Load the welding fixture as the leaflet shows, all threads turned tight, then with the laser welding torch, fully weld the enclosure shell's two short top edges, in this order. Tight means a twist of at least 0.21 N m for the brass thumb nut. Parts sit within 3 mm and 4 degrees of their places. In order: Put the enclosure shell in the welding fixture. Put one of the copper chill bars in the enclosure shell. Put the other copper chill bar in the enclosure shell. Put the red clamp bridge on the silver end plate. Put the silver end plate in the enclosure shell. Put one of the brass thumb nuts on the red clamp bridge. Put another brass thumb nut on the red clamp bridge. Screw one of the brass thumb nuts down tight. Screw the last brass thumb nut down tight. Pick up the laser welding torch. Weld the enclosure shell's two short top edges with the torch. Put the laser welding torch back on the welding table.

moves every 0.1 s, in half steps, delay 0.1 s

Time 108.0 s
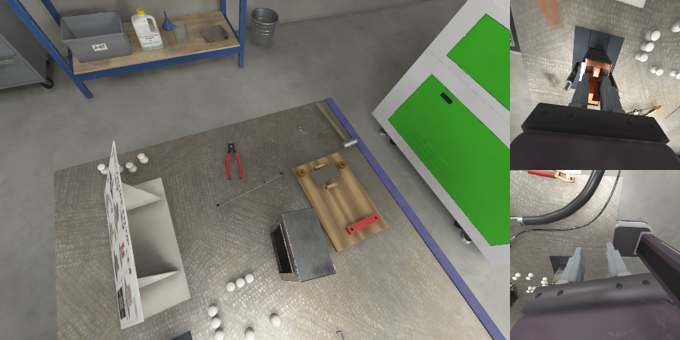C563 R460622097500600501422501437041e426503095 L459643188501600502590498544055e410535185

R568432478498466500500 L417478541500450502518
R557442482500472500500 L401490547498442500500
R539458487500480500500 L392496551498438500500
R525472492500486500500 L390496553500436502500
R510486497 L392496553500436502500
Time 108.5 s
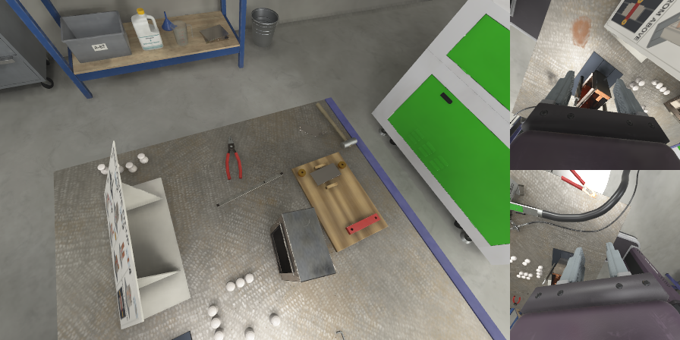C563 R473609093500600500439500421041e426500093 L436640200501600501557499582073e401521194

L392496551500436502500
L392496551500438502500
L392496551500438502500
L396498549500440502500
L405498544500444502500
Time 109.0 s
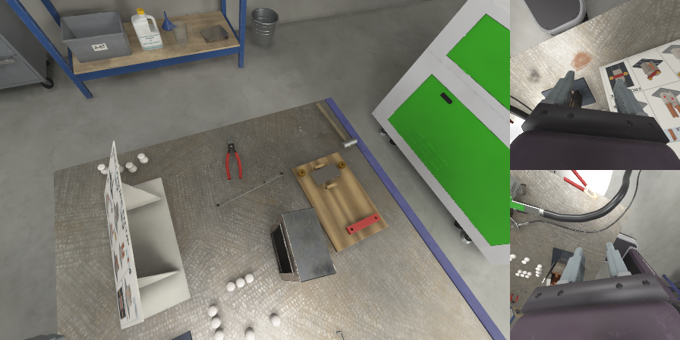C563 R474608093500600501439500421041e426500093 L411639212501600500510500599073e392515203

L425498535500456502500
L446498524500468500500
L471498512500484500500
L488498505
hold
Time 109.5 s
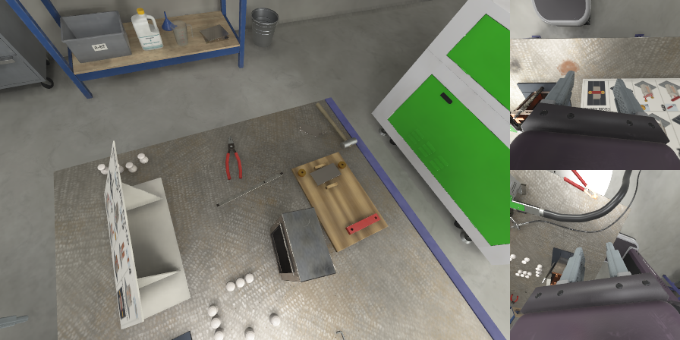C563 R474608093500600500439500421041e426500093 L397639219501600500481500598073e384513212

hold
hold
hold
L498500498
hold
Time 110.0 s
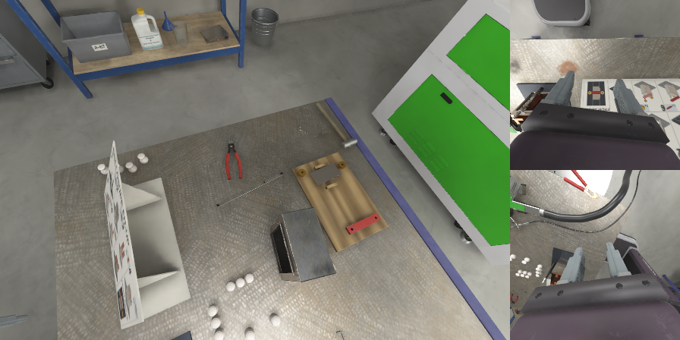C563 R474608093500600500439500421041e426500093 L397639219500600500481500598073e384513212

hold
hold
B500501500
B498505498
L498500500500498500500 B496512497
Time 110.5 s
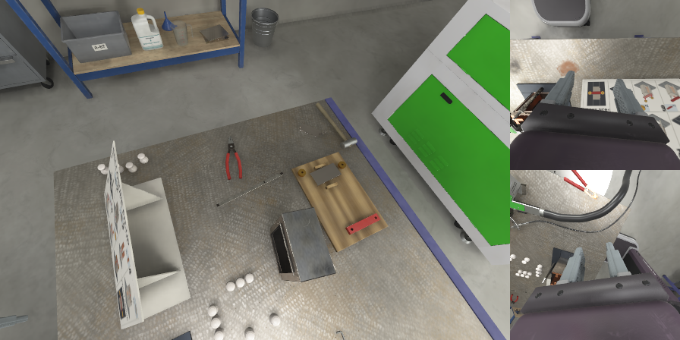C563 R474608093500600501439500421041e425500093 L397639219500600500482500598073e384513212

B495519495
L494500506500500500500 B493525493
B491531491
B489538489
L498498500 B487544487
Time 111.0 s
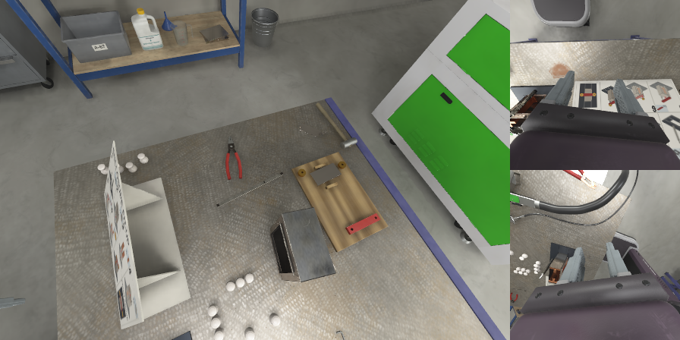C563 R465608100500600500437500422041e418500100 L392639228500600500483500599073e379513219

B486549486
B485554485
B483558484
B482562482
B481566481
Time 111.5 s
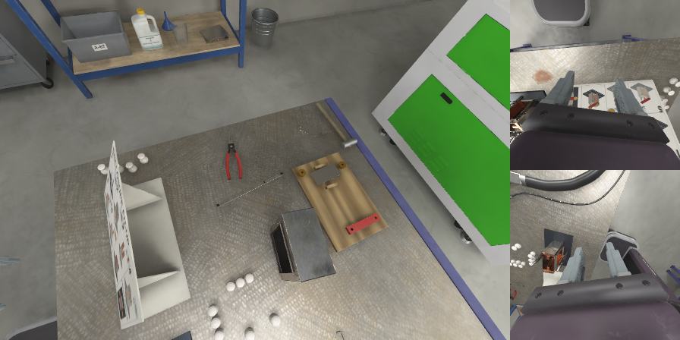C563 R444608118500600500433500426041e396500122 L379639250500600500489500599073e365513244

B481569481
B480571480
B480572480
B480573479
B479574479
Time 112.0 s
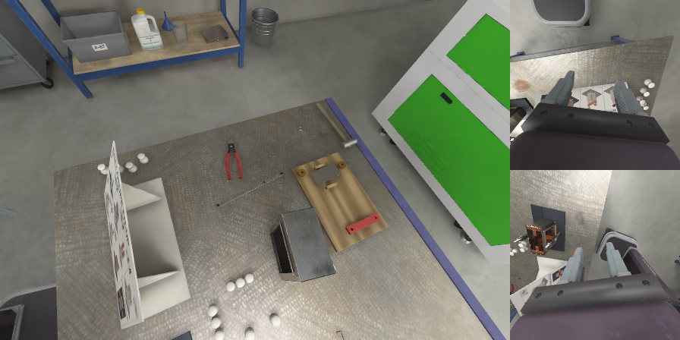C563 R420608141500600500427500431041e372500149 L364639278500600500497500600073e351513272

B479573479
B480572480
B481570480
B481568481
B481565482
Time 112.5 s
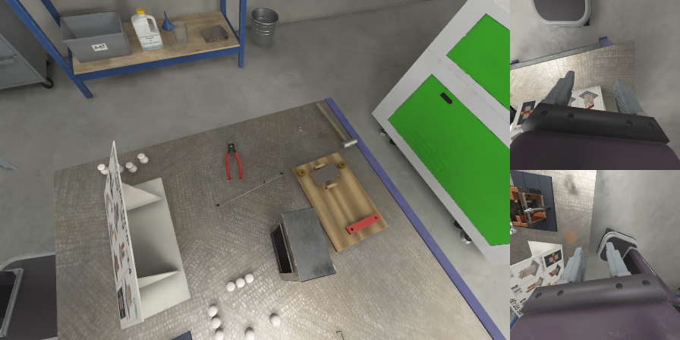C563 R400608164500600500423500436041e355500172 L353639304500600500503500600073e340513297

B482562482
B484558483
B485553485
B486548487
B488542488
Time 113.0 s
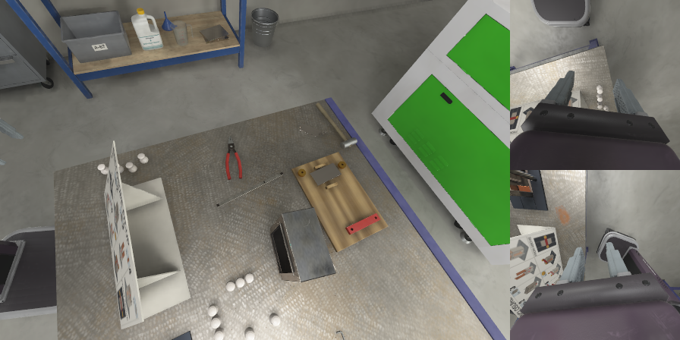C563 R383608186500600500419500441041e338500197 L345639328500600500509500600073e331513322

B490537489
B491531491
B492524493
B495517495
B497511497
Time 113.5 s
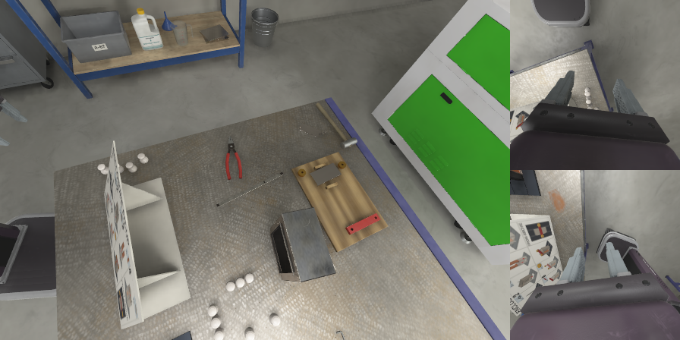C563 R373608199500600500417500444041e328500213 L340639342500600500513500599073e326513339

R500500496500500500500
B499506497
B500513491
B500523485
B499533479
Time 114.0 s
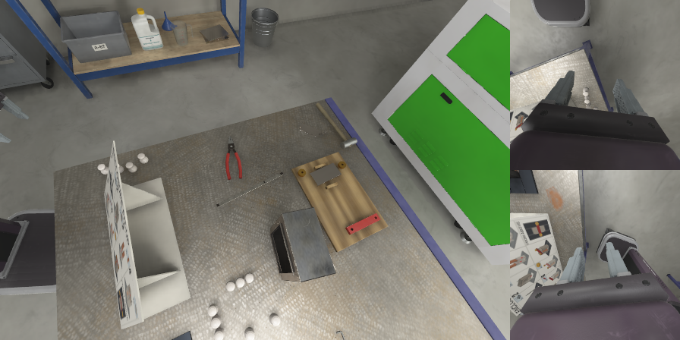C563 R371608200500600501416500446041e326500218 L342639345500600501515499599073e327513343

B499542474
B499550468
B500556464
B500561460
B500566458
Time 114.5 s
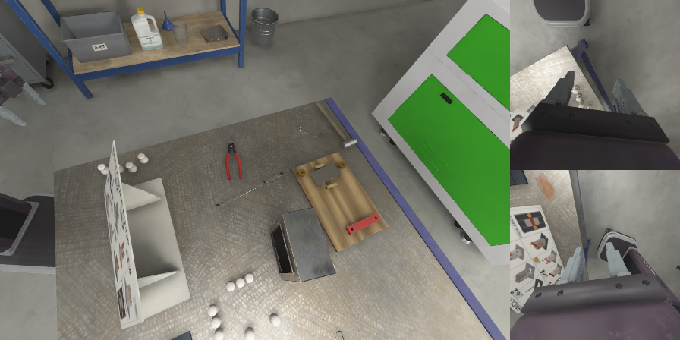C563 R360608215500600500410500456041e317500237 L348639362500600500527500596073e333513361

B499570455
B500572454
B500573453
B500573454
B500570455
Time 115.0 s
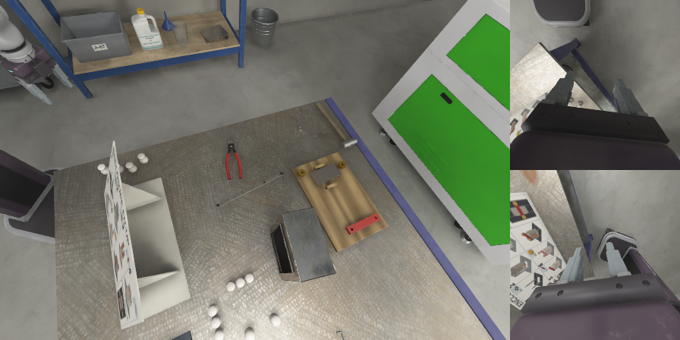C563 R348608237500600500404500471041e309500265 L360639383500600500542500591073e345513385

B500567457
B499563460
B499557464
B500550468
B500542472
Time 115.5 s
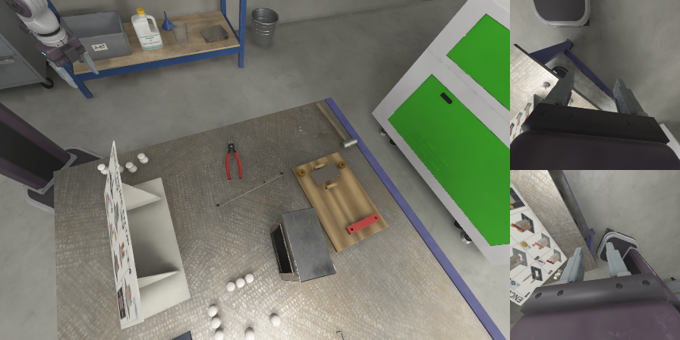C563 R340608256500600500401500485041e305500289 L373639400500600500554500584073e358513403

B499534478
B499525484
B500516490
hold
B501505498
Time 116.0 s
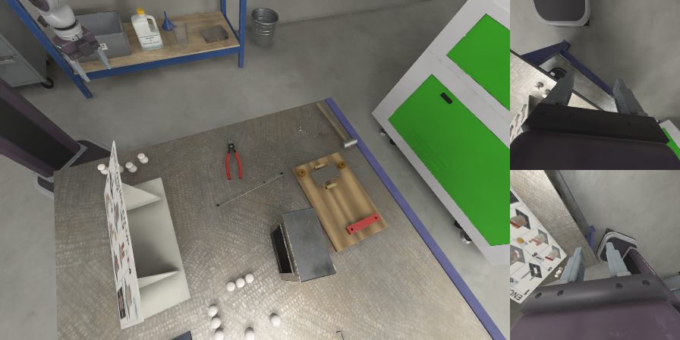C563 R338608264500600500400500490041e305500298 L378639405500600500559500581073e364513409

B502510495
B504518491
B506525488
B508532484
B510539481
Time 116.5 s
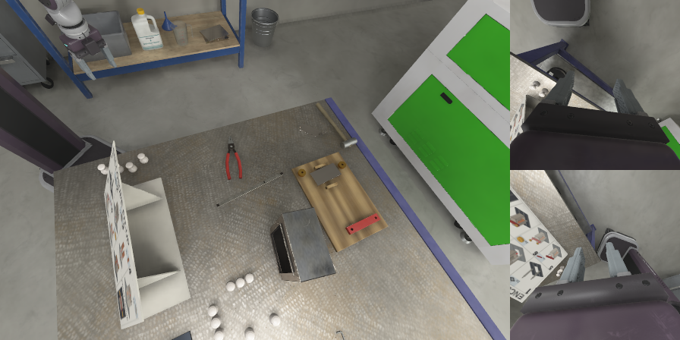C563 R340608268500600500400500493041e307500303 L383639408500600500561500579073e369513413

B512545478
B514551475
B515556472
B516561470
B517565469
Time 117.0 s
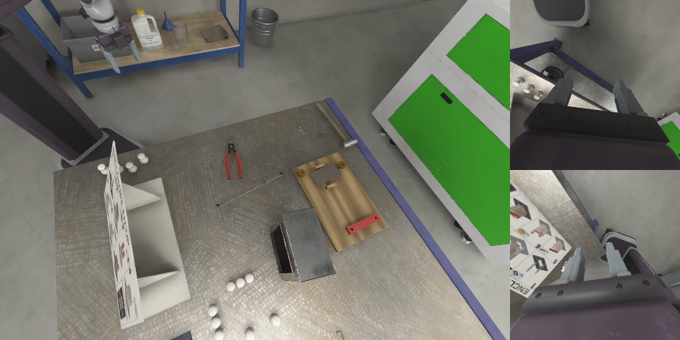C563 R346608282500600500400500502041e317500319 L402639418500600500568500574073e387513423

B519568467
B520570465
B520571464
B520573464
B520573464
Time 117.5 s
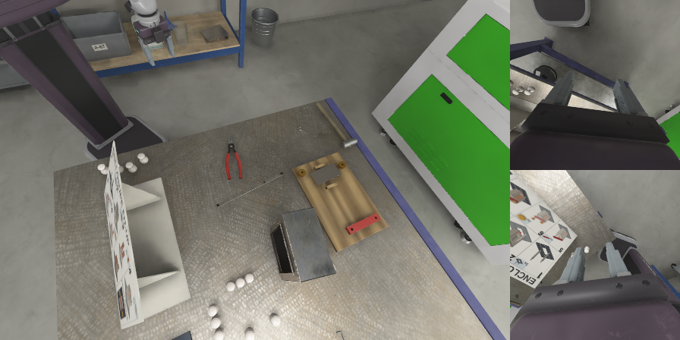C563 R360608304500600500401500515041e337500346 L434639431500600500577500564073e421513439

B520572465
B519571465
B518569466
B518566468
B517563470
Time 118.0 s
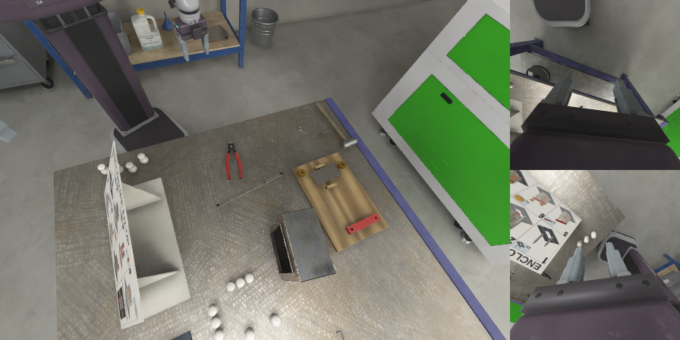C563 R374608322500600500404500528041e356500367 L463639439500600500584500554073e452513448

B516559471
B514554473
B513548476
B511542479
B509536482
